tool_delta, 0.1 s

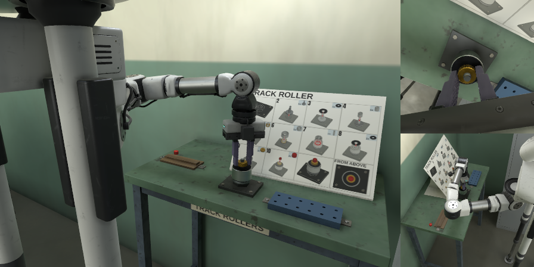R 123 302 733, 1 100 0, 99 -1 14, 29. Base. Camera 387, 0 29 96, 100 0 0

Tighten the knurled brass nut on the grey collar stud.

R500500500500500563489 B500500500
